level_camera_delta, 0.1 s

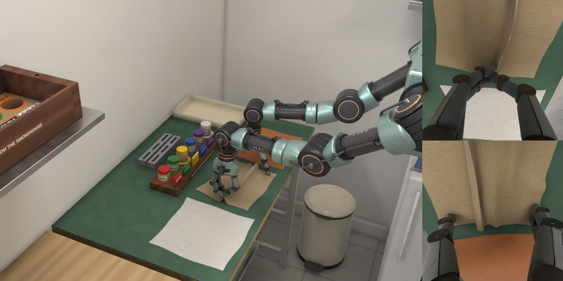R 162 1089 1535, -3 100 1, -88 -3 47, 126, tips 0 -76 145, 12 73 147, -12 74 147. L 66 1074 1351, -1 100 0, 90 1 -44, 0, tips 0 3 142, 12 -3 147, -12 -9 143. Base. Camera 1106, 1 54 84, 100 -2 0

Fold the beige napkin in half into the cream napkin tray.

R502505500501500501500t500501501i500501500m500500500 L500500500t500487492i500517491m500505497 B500500500
